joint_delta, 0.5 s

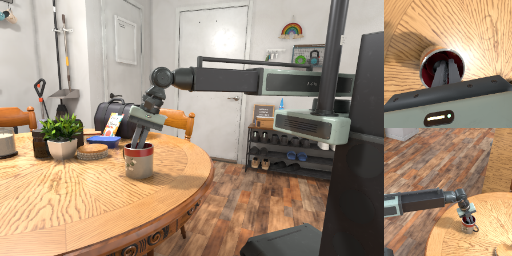R joints -84 213 0 -70 90, 133 814 77, 4 33 -94, 10 94 33, 7. Torso joints 579. Camera -591 938 300, 89 -41 -19, -41 -91 3

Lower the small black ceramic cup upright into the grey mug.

R500498500506500515 T489
